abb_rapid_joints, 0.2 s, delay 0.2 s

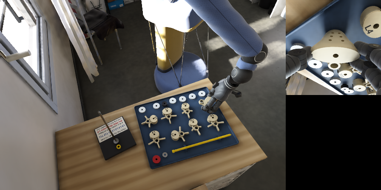R joints -38 136 7 112 -61 27 -158, 552 -578 61, -33 -12 -94, 34 -94 0, 63, tips 0 -43 176, 15 42 178, -15 41 178. Torso joints 504. Base. Camera 742 -1154 935, -46 37 -81, 74 67 -11
MoveAbsJ [-37.9,136.1,7.2,112.1,-61.4,27.4,-158.1], vmax, fine, tool0;
g_MoveTo 62.6;
Set_thumb [0.0,-43.4,176.2];
Set_index [15.2,42.5,178.1];
Set_middle [-15.2,41.0,178.1];
Set_torso [504.4];
Set_base [0.0,0.0,0.0];

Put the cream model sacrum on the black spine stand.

MoveAbsJ [-36.1,136.4,6.7,112.4,-62.2,28.6,-158.5], vmax, fine, tool0;
g_MoveTo 48.1;
Set_thumb [0.0,-30.3,173.7];
Set_index [15.2,29.5,176.1];
Set_middle [-15.2,29.5,176.1];
Set_base [0.1,0.1,0.0];
